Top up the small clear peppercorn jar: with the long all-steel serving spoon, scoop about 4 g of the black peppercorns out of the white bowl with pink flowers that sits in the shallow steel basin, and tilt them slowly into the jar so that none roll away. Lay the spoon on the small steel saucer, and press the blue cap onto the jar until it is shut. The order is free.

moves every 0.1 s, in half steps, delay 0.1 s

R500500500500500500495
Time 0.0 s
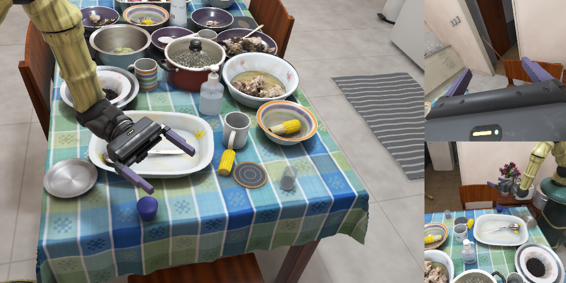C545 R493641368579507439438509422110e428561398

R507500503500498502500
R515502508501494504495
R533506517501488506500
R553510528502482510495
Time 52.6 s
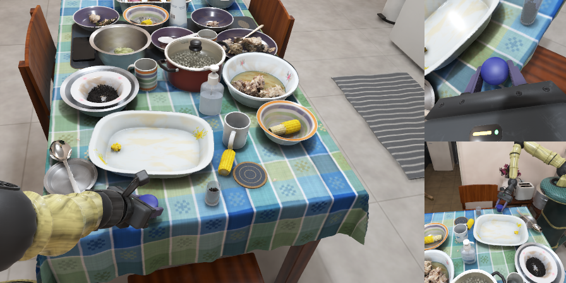C545 R477693384538572558584499445050e447590302

R521436507500510500500
R536434511500518500500
R553446516502524502500
R568460518503528504500
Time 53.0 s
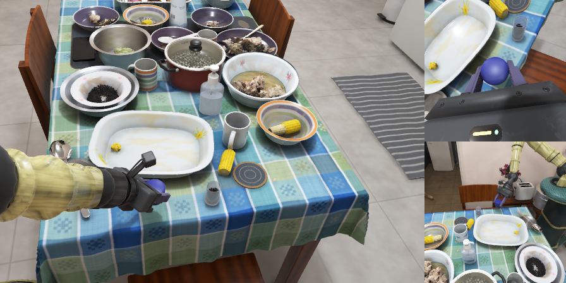C545 R483679386544572553578499437050e444577307

R578476520505528507500
R578488520508524511500
R582496520508522513500
R582500518508522513500
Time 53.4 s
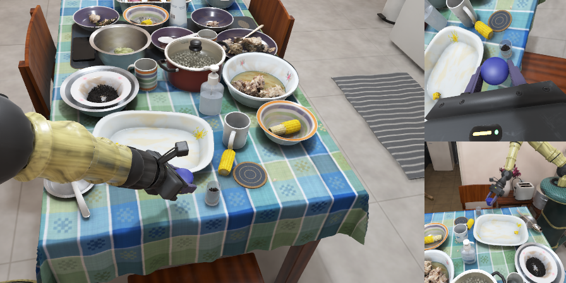C545 R501675390549573547563507423050e446572317

R578502518510522515500
R569506516510518515500
R554510512510514515500
R538510508512510514500
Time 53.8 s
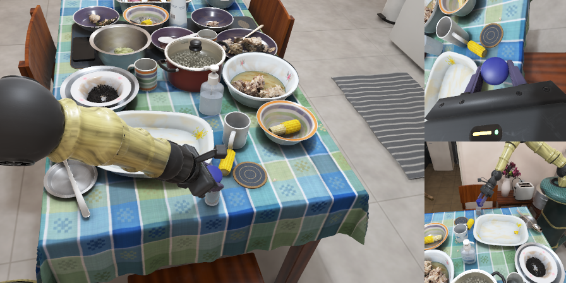C545 R517676393547575546550520416050e451575327

R519510503510506511500
R506508499507502507500
hold
R500500500
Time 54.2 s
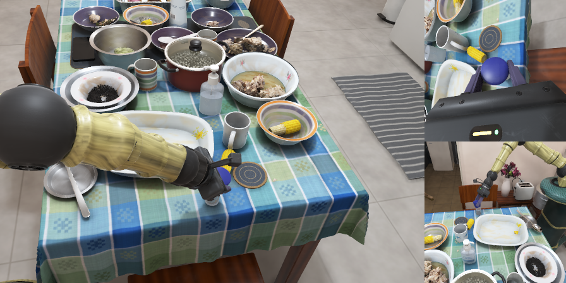C545 R521678394544576549545529415050e453579329

hold
hold
R500504498
R498510498
R498512500
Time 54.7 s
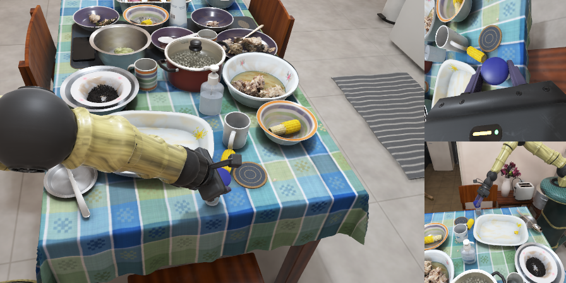C545 R521679394544576549545529415050e453579329

R498510500
R498506502
R496502503498500498500
R496500503495500497500
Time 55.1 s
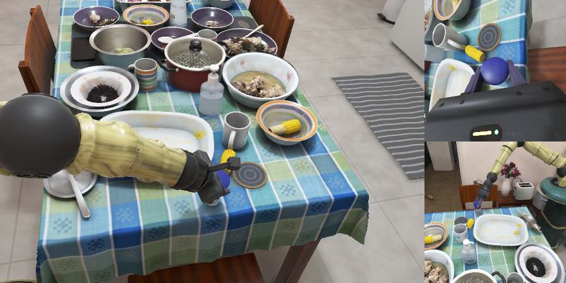C545 R520681394544576549545529415050e454581328

R496498501495500495500
R496498501495500495500
R496500501495500495500
R496500503495500495500
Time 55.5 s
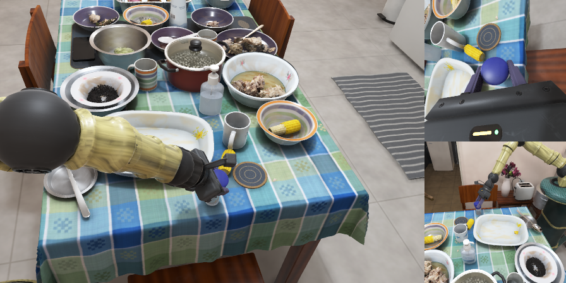C545 R520681394546576546546524414050e454580330

R499500504495500493500
R498500502493500493500
R498500502493500493500e499490518
R498500502493500493500
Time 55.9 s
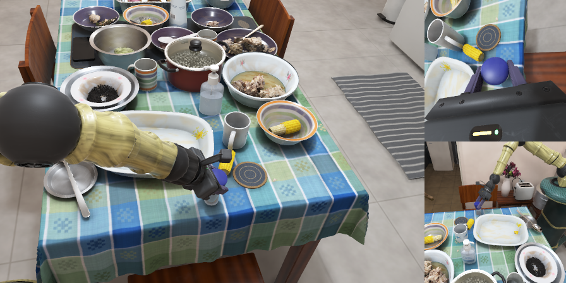C545 R519681395550575543547518414050e454579331

R498500502493500491500
R496500503493500491500
R496500501493500491500
R498500500493500491500
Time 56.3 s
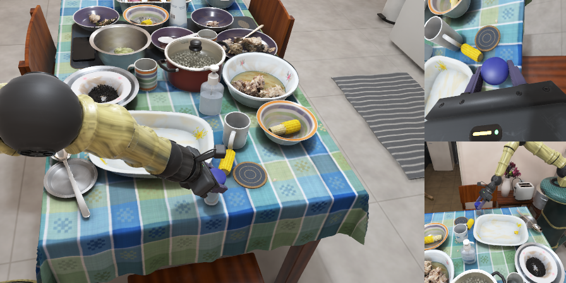C545 R519681396555574539548510413050e454578334

R498500502493500491500
R498502502493500493500
R498504502493500493500
R496506503493500495500
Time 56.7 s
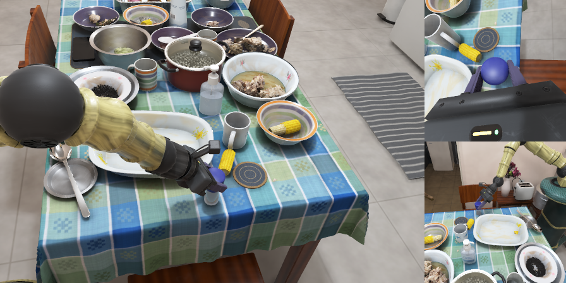C545 R519681396560572535548502413050e454577337

R496506503495500497500
R498506502498500498500
hold
hold
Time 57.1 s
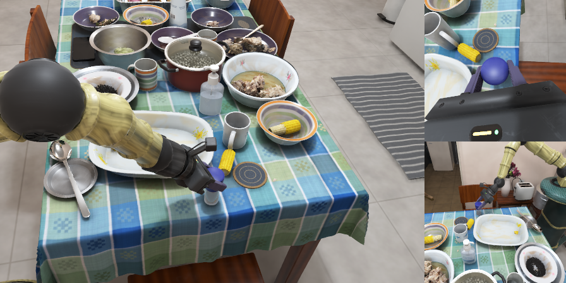C545 R518681396562571532548498413050e454577340

hold
hold
R500504500
R498500500500500500500
R498494500499500496500
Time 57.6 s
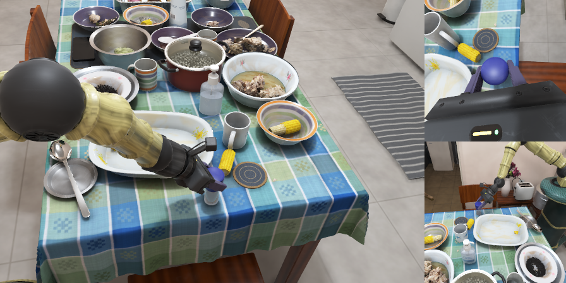C545 R518681396562571532549498413050e454577340

R498488500496500490500
R496488501493500483500
R494490503490500475500
R492492503489500471500
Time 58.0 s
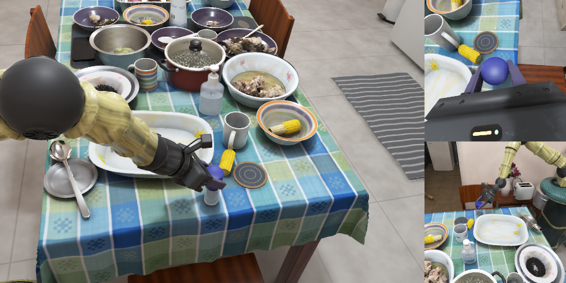C545 R518679396567567531548492413050e454576340

R492492501489500471500
R494494501490502477500e508510523
R496496501494502485500
hold
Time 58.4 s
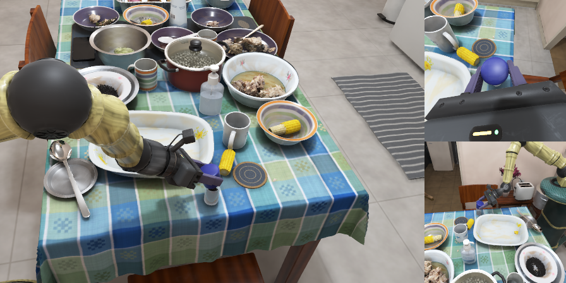C545 R516677397580555526545475414050e455578344

R498500500500500498500
hold
R500500500
hold
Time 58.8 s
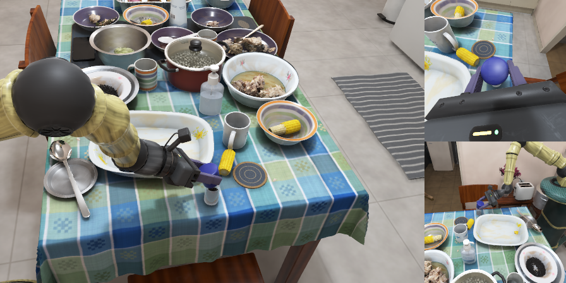C545 R516677397581552525544473414050e455579345

hold
hold
R502500498
hold
hold
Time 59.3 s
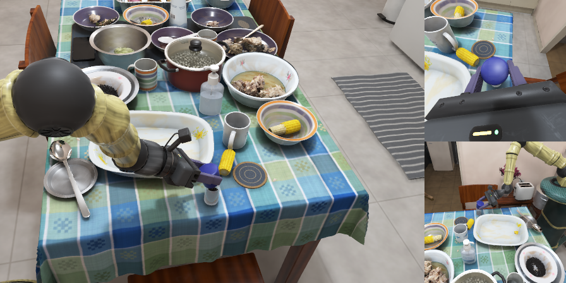C545 R516677397581552525544473414050e455579344

hold
R498504500
R498508500
R500510500
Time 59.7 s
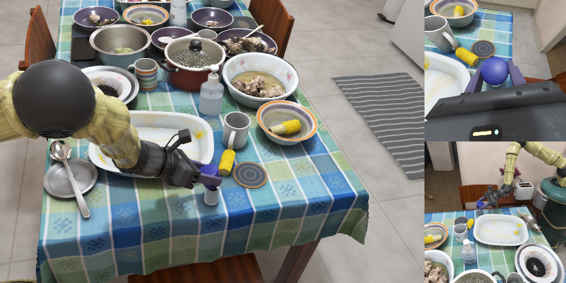C545 R516678397581552525544473414050e456580344

R502508498
R504504497
R503502495500500502500
R504500497501500504500
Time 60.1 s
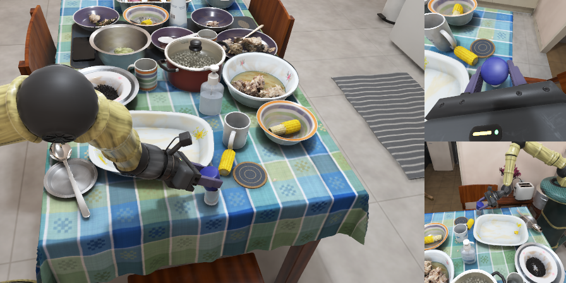C545 R517679397581553525544473414050e456581344

R504500499503500506500
R504500501503500506500
R504500501503500506500
R502500500503500508500
